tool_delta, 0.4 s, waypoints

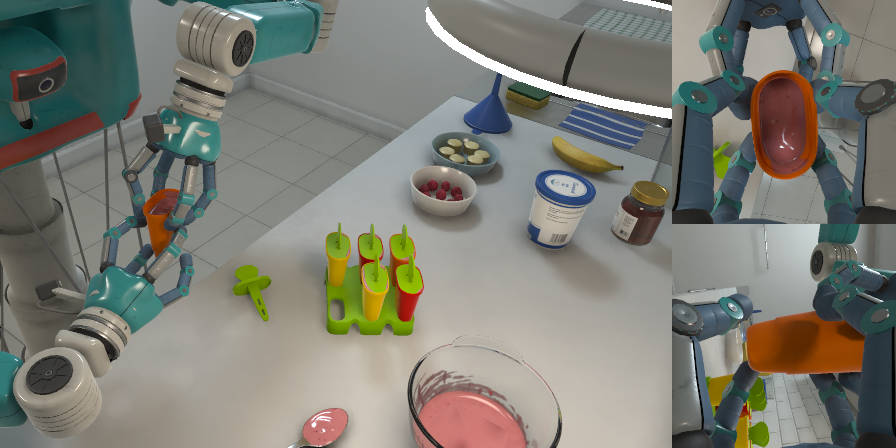R -184 463 559, 26 -14 96, 67 -68 -28, 57, tips 0 -35 123, 35 0 123, 0 35 123, -35 0 123. L -179 421 569, -28 88 -38, -81 -43 -39, 41, tips 0 27 123, 28 0 123, 0 -27 123, -23 0 122. Camera 602, 4 60 80, 100 -7 0

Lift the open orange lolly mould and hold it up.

R499500499500500500470t500519500i482500500m500489500r518500500 L500500500500500500485t500492497i485500495m500514495r511500496
